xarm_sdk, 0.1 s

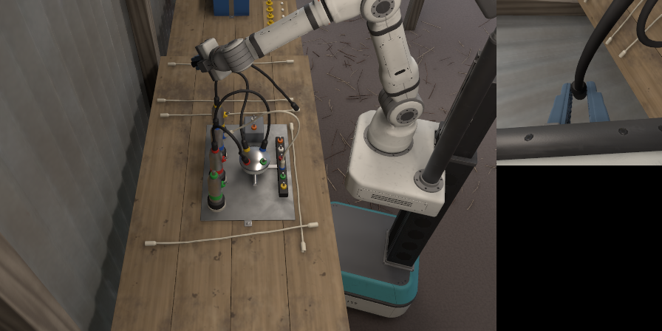R 682 105 1197, 71 -41 -57, -53 23 -82, 18. Base. Camera 228 1122 2057, 18 -61 -77, -96 -28 0
arm.set_servo_cartesian([681.9, 104.7, 1197.3, -124.8, -3.2, -118.0])
arm.set_gripper_position(138)
base.move(0.0, 0.0, 0.0)

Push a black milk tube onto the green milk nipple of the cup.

arm.set_servo_cartesian([661.8, 152.0, 1199.2, -127.2, -12.6, -116.3])
arm.set_gripper_position(2)
base.move(0.2, 0.0, 0.0)
